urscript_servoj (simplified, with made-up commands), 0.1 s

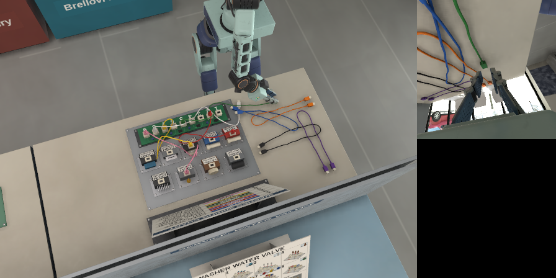R joints 25 36 4 131 62 42 -159, 386 53 52, 11 64 -76, -98 18 1, 24. Torso joints 390. Base. Camera 1022 -540 1550, -33 15 -93, 34 94 3
servoj([0.4364, 0.6204, 0.0759, 2.2912, 1.0897, 0.7396, -2.7741])
rq_move(210)
set_torso([0.390])
set_base([0.000, 0.000, 0.0000])

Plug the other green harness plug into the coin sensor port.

servoj([0.4333, 0.6077, 0.0746, 2.2916, 1.0821, 0.7456, -2.7599])
